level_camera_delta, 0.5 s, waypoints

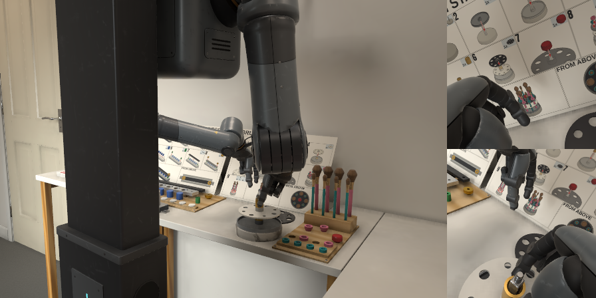R 123 347 1103, -37 93 3, 26 7 96, 15, tips 17 24 123, 25 65 125, 6 45 63, -14 43 56. L 105 334 1290, 16 99 -6, -30 -1 -96, 23, tips 17 -19 123, 26 -73 125, 6 -44 74, -13 -41 66. Base. Camera 1250, 0 17 99, 100 -1 0

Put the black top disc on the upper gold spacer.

R551479486500499497505t500497500i500505500m500499511r500497510 L530526480500500500501t500500500i500500500m500500499r500500500 B500500500
